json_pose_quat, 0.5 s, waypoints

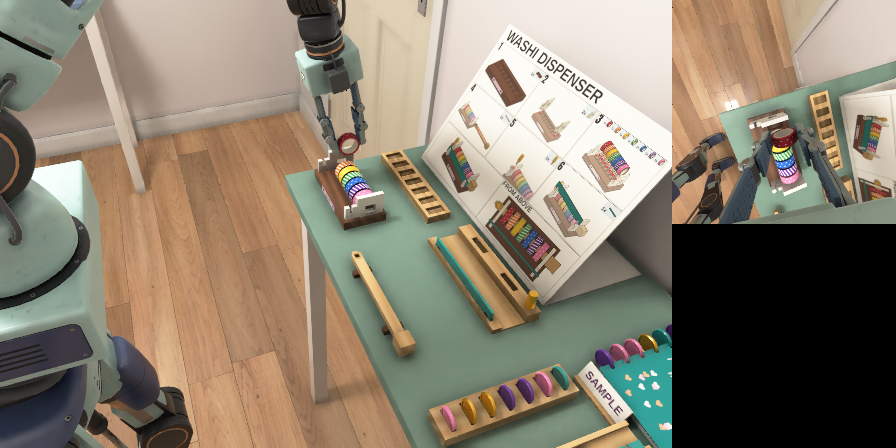R 525 307 102, 21 0 -98, 98 -1 21, 40. Base. Camera 212 -503 672, 25 70 -67, 94 -34 0
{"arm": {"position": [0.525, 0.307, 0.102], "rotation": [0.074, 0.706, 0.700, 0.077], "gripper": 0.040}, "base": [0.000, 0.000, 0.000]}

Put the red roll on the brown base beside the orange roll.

{"arm": {"position": [0.519, 0.312, 0.100], "rotation": [0.070, 0.706, 0.700, 0.076], "gripper": 0.038}}
